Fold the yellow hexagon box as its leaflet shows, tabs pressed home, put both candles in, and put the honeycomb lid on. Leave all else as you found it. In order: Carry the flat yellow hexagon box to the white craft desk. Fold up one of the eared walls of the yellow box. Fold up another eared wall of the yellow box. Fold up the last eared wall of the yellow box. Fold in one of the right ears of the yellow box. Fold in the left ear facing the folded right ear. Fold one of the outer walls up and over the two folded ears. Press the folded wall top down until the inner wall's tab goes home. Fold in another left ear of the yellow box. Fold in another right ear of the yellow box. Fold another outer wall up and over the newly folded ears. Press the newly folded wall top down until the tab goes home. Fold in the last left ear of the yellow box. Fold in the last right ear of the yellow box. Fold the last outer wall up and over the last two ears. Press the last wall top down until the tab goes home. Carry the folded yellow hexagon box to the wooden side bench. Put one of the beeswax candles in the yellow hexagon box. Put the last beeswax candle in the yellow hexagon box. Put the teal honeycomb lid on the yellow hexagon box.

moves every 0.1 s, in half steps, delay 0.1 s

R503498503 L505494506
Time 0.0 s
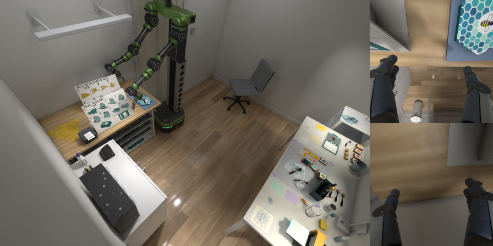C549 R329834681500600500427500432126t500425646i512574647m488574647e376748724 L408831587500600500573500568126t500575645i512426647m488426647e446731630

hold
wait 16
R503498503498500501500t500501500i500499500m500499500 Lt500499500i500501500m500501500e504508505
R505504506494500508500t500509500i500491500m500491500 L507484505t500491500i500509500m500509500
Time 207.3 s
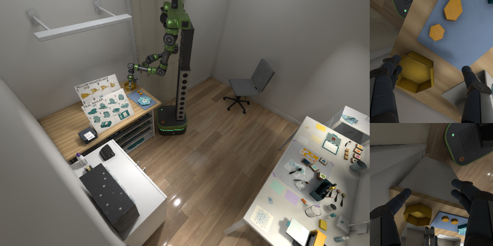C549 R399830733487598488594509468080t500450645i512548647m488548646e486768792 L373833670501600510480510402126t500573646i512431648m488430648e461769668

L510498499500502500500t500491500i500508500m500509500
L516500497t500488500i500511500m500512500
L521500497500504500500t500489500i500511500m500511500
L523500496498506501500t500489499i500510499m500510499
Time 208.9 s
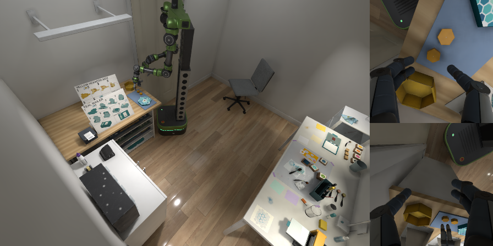C549 R399830733487598488594509468080t500450645i512548647m488548646e486768792 L387837667502600506469506405065t500541646i512459647m488459647e476772665

L510510499t500502500
L507510499500502500500
L506510500
L504510499
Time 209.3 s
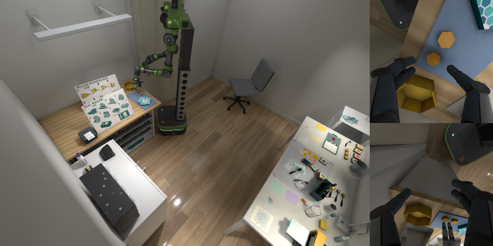C549 R399830733487598488594509468080t500450645i512548647m488548646e486768792 L388839667502600505468506405063t500540645i512460647m488460647e477772665

hold
hold
hold
L503514500t500496500i500504500m500504500
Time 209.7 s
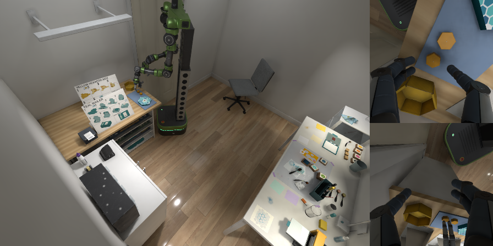C549 R399830733487598488594509468080t500450645i512548647m488548646e486768792 L388840667502600506468506405063t500541645i512460647m488460647e477772665

L504528499498498501500t500495500i500505500m500505500
L504536499t500495500i500505500m500505500
L504534499t500495500i500505500m500505500
L503526500t500495500i500505500m500505500
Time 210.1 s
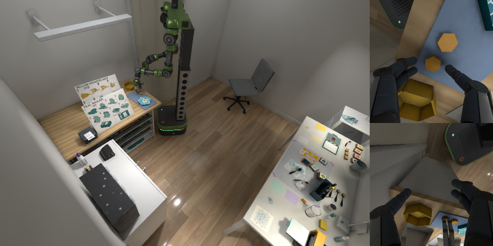C549 R399830733487598488594509468080t500450645i512548647m488548646e486768792 L389845667502600505469505405054t500536645i512464647m488465647e477772665

L503520500t500495500i500505500m500505500
Lt500495500i500505500m500505500
Lt500495500i500506500m500505500
Lt500495500i500506500m500505500
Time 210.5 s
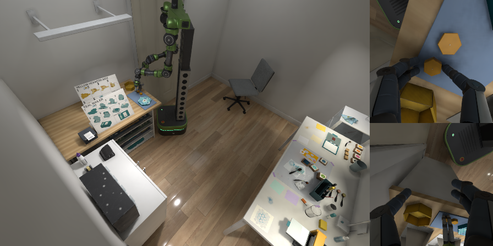C549 R399830733487598488594509468080t500450645i512548647m488548646e486768792 L389848667502600505469505405043t500530645i512470647m488470647e476772665

Lt500495500i500506500m500505500
Lt500495500i500506500m500505500
Lt500495500i500506500m500505500
Lt500498500i500506500m500505500
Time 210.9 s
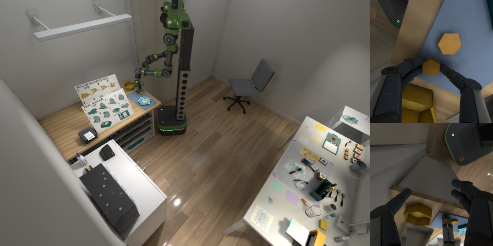C549 R399830733487598488594509468080t500450645i512548647m488548646e486768792 L389848667502600505469505405031t500524646i512477647m488476647e476772665

Li500502499m500502499
L502492499t500495498i500504498m500503498
L502486499t500491497i500506498m500505498
L503486500t500490497m500506499
Li500507498m500506499
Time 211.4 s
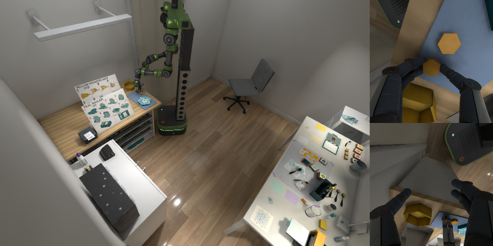C549 R399830733487598488594509468080t500450645i512548647m488548646e486768792 L389847667502600505469505405029t500523645i512478647m488477646e476772665

L501496502t500492498
Lm500507498
hold
L503496500
